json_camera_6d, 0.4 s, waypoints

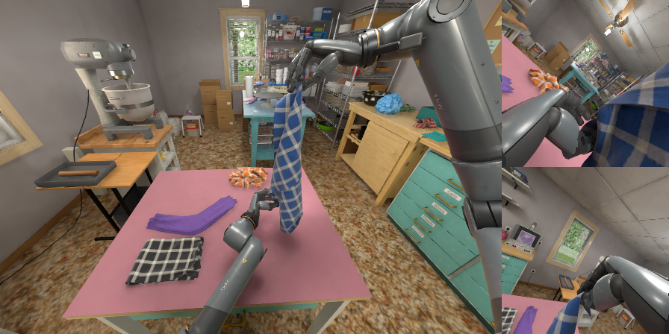R 103 -185 390, -58 64 51, -74 -67 0, 0, tips 14 42 123, 24 51 125, 6 55 126, -13 47 121. L 101 121 660, 93 -14 34, 36 51 -78, 30, tips 17 -23 124, 26 -70 125, 6 -70 124, -15 -70 121. Base. Head 0 34. Camera 728, 0 -82 -57
{"right": {"position": [0.103, -0.185, 0.390], "rotation": [-0.340, 0.378, -0.861, -0.740, -0.672, -0.002], "gripper": 0.000, "thumb": [0.014, 0.042, 0.123], "index": [0.024, 0.051, 0.125], "middle": [0.006, 0.055, 0.126], "ring": [-0.013, 0.047, 0.121]}, "left": {"position": [0.101, 0.121, 0.660], "rotation": [0.061, -0.848, -0.526, 0.359, 0.511, -0.781], "gripper": 0.030, "thumb": [0.017, -0.023, 0.124], "index": [0.026, -0.070, 0.125], "middle": [0.006, -0.070, 0.124], "ring": [-0.015, -0.070, 0.121]}, "base": [0.000, 0.000, 0.000], "head": [-0.001, 0.602]}

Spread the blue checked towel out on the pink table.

{"right": {"position": [0.103, -0.185, 0.390], "rotation": [-0.341, 0.377, -0.861, -0.740, -0.672, -0.001], "gripper": 0.000, "thumb": [0.022, 0.077, 0.105], "index": [0.022, 0.029, 0.114], "middle": [0.006, 0.041, 0.119], "ring": [-0.013, 0.048, 0.121]}, "left": {"position": [0.101, 0.121, 0.660], "rotation": [0.061, -0.848, -0.526, 0.357, 0.510, -0.782], "gripper": 0.029, "thumb": [0.017, -0.024, 0.123], "index": [0.026, -0.069, 0.125], "middle": [0.006, -0.070, 0.124], "ring": [-0.015, -0.069, 0.121]}, "base": [0.000, 0.000, 0.000], "head": [-0.001, 0.603]}
